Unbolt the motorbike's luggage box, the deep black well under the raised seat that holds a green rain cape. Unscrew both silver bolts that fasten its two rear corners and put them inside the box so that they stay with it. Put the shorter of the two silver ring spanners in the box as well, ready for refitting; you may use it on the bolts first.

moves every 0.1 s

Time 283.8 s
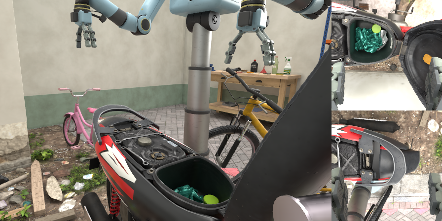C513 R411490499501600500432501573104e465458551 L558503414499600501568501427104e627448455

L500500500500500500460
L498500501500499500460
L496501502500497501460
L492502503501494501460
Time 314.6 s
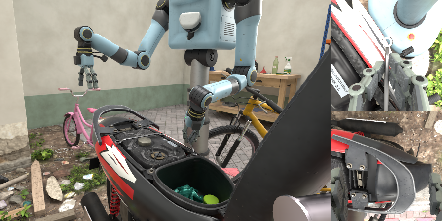C513 R411534500501600500432501573104e465502551 L526584473489590542599506512006e589516502

L500499501497499499500
L500498501497499499500
L500497501498500500500
L500496500
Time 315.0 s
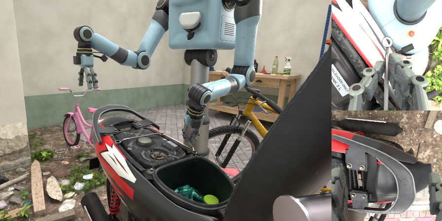C513 R411534500501600500432501573104e465502551 L526583473490592538599506513006e589516504

L501495499
L501495499
L501495498
L501495498
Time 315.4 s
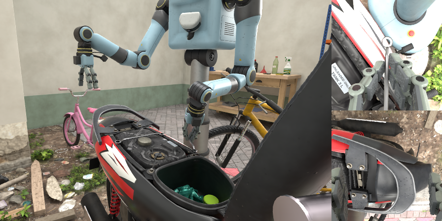C513 R411534500501600500432501573104e465502551 L526581473490592538599506512006e589516504

hold
L500499500
hold
hold
L500496499
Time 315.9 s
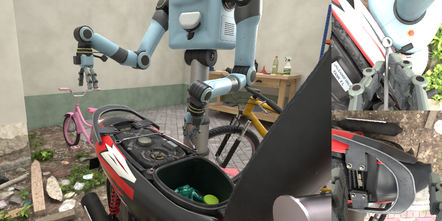C513 R411534500501600500432500573104e465502551 L526580472490592538599506512006e589516504

L498492497500499500500
L492490490501497500500
L484489482503494500500
L474491472504490500500
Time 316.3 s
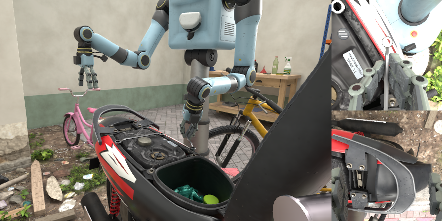C513 R411534500501600500432501573104e465502551 L522577468488591540598505517006e587516499

L466494465505488500500
L461496463505486500500
L458497465504485500500
L455498471502485500500
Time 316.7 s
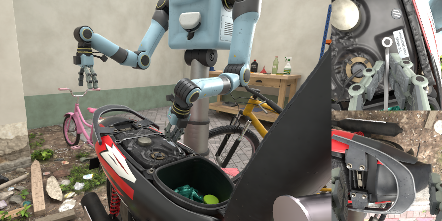C513 R411534499500600500432500573104e465502551 L503575451479587544592502539006e574515482

L452498479501486500500
L449499485500486499500
L448500489499486498500
L450501492499487499500
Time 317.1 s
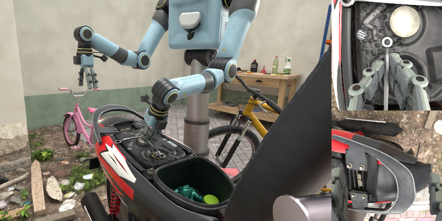C513 R411534499500600500432500573104e465502551 L484575445474587541583499555006e557509474

L453502494499488499500
R501499500 L461507497498490499500
L471511501497493499500
L483513504497497498500
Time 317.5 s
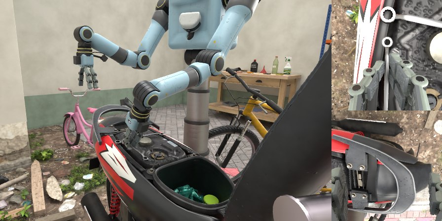C513 R411534499500600500432500573104e465502551 L466579444470589535574498567006e543502470

L491513506498499499500
L497510504
L499506502
hold
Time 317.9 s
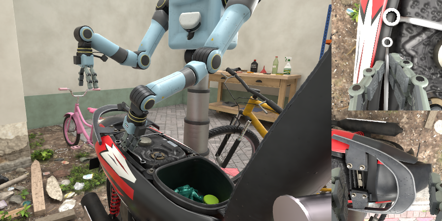C513 R411533499501600500432500573104e465502551 L464583445471589534574499567006e540500470

hold
hold
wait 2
L500500500500500500516
hold
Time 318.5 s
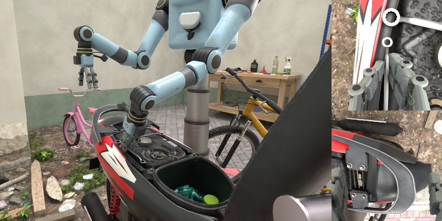C513 R411533499501600500432501573104e465502551 L464583445471589534574499567006e540500470

hold
hold
hold
hold
L503494498500500500538
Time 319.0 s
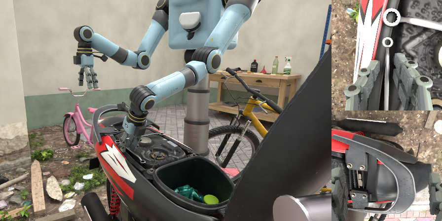C513 R411533499501600500432501573104e465502551 L464583445471589534574499567022e540500469

L505487495499501500500
L507482492497507501500
L509481489495515504500
L511487488491527507500
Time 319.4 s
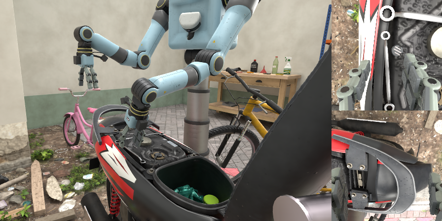C513 R411533499501600500432501573104e465502551 L467576442472590533581504559055e543502471

L511494487488538510500
L510499488486544511500
L510501487484547512500
L511502487484549512500
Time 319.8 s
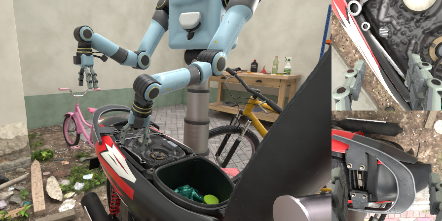C513 R411534499501600500432501573104e465502551 L472575436477593530597525497060e544502469

L511502488486549511500
L510502488487549510500
L510502488487549509500
L510502488487550509500
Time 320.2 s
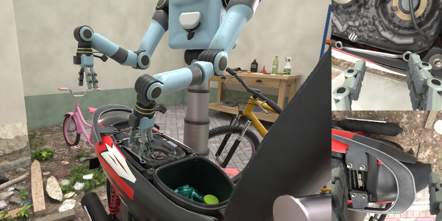C513 R411533499501600500432500573104e465502551 L476576431482595525562531428060e545502467

L511502488488550508500
L511502488489550508500
L511502488490550507500
L510502488490551506500
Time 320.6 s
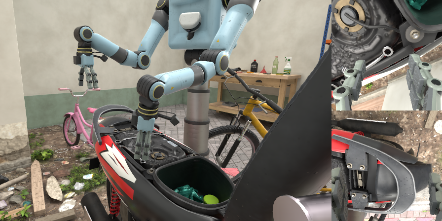C513 R411533499501600500432501573104e465502551 L481577425487597520491519402060e546502465

L510502488491551505500
L510502488492551505500
L511502488492551505500
L511502488493551504500
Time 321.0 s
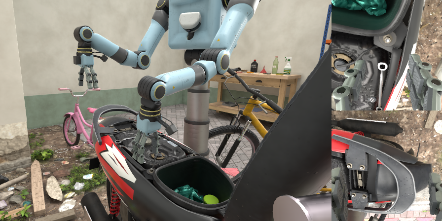C513 R411534499501600500432501573104e465502551 L485578420493599515423504436060e546501463

L511502488494552503500
L510501487494552503500
L510502488495551502500
L509504490496547501500
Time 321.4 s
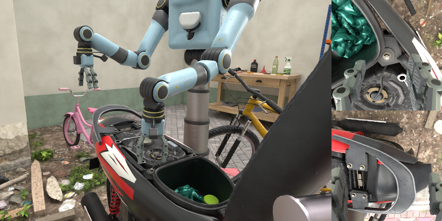C513 R411533499501600500432501573104e465502551 L490579414498600510400497509060e547500461

L508506491496540501500
L505510494497528501500
L503513498498516500500
L501511500499507500500
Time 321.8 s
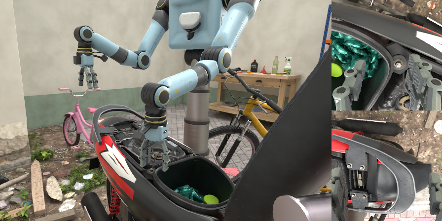C513 R411533499501600500432500573104e465502551 L492584412500600506414498551060e546500460

L499508501
L499504500
hold
hold
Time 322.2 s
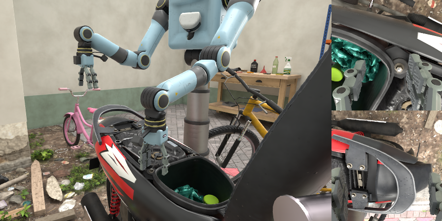C513 R411533499501600500432500573104e465502551 L492586412500600505415497552060e545499459

hold
L513501518
L523503532
L519506525
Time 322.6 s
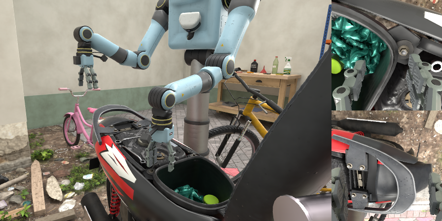C513 R411533499501600500432501573104e465502551 L498587420500600505415497552060e553506467

L507507506
L498506489
L494503479
L489501472
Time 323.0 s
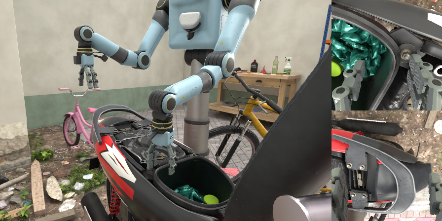C513 R411533500500600500432501573104e465502551 L496589416500600506415496553062e551504465

L486501469
L488497483
R500500500 L493494500
L506494519
